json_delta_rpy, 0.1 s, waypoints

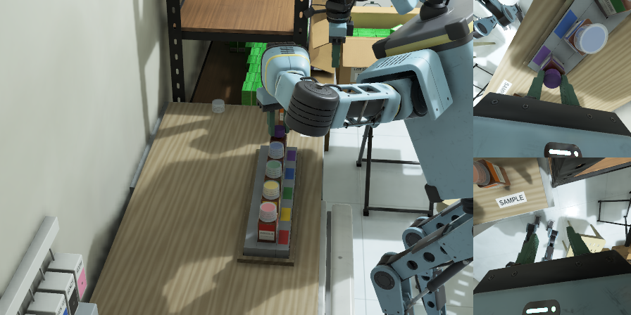R 398 -4 180, -1 0 -100, 50 -86 0, 56. L 359 351 126, 0 1 -100, 55 84 1, 31. Base. Camera -514 1706 1102, 50 -67 -55, -80 -59 -1

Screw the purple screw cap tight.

{"right": {"position": {"x": -0.7, "y": -0.6, "z": 0.6}, "rotation": {"roll": -0.1, "pitch": -0.2, "yaw": 0.0}}, "left": {"position": {"x": 0.4, "y": 0.0, "z": 0.3}, "rotation": {"roll": -0.3, "pitch": -0.2, "yaw": 0.2}, "grip": 0.40}, "base": {"forward": 0.4, "left": 0.4, "turn_left": 0.0}}
